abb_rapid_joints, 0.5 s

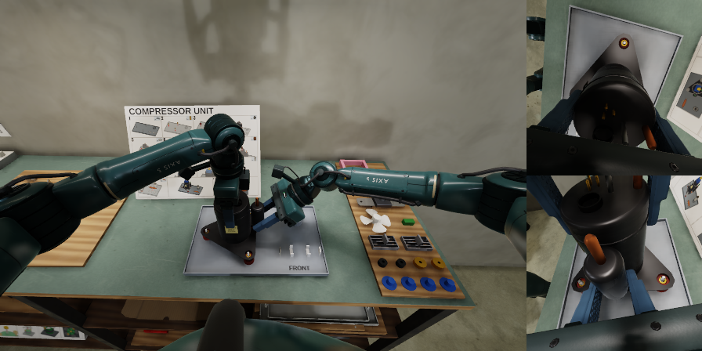R joints 69 42 -92 91 -58 41 -68, 467 -47 84, -2 78 -63, 100 2 0, 34. L joints 73 13 -76 84 -108 99 150, 476 14 134, 0 2 -100, 99 -14 0, 84. Torso joints 477. Base. Head -8 41. Camera 115 -12 553, 74 -11 -66, -14 -99 0
T_ROB_R: MoveAbsJ [68.7,42.2,-92.4,91.1,-57.8,41.2,-68.1], vmax, fine, tool0;
T_ROB_R: g_MoveTo 33.6;
T_ROB_L: MoveAbsJ [73.0,12.8,-76.1,83.9,-108.2,99.0,149.6], vmax, fine, tool0;
T_ROB_L: g_MoveTo 83.8;
Set_torso [477.5];
Set_base [0.0,0.0,0.0];
Set_head [-8.1,41.3];

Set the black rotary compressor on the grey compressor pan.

T_ROB_R: MoveAbsJ [68.5,42.8,-93.1,92.2,-57.5,39.4,-68.7], vmax, fine, tool0;
T_ROB_R: g_MoveTo 0.0;
T_ROB_L: MoveAbsJ [73.1,12.9,-76.4,85.2,-108.7,99.3,150.3], vmax, fine, tool0;
T_ROB_L: g_MoveTo 73.8;
Set_torso [478.5];
